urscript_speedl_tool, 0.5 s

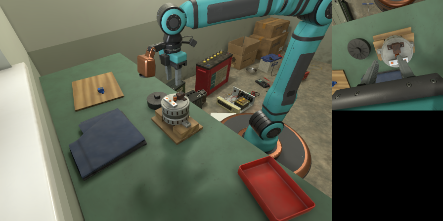R 5 371 637, 0 100 1, 59 1 -81, 48. Base. Camera 1391, -4 64 77, 100 7 0

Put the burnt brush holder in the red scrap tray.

speedl(in_tool([-0.001, 0.035, 0.011, 0.00, 0.00, 0.00]), a=5)
rq_move(144)
set_base([0.000, 0.000, 0.000])
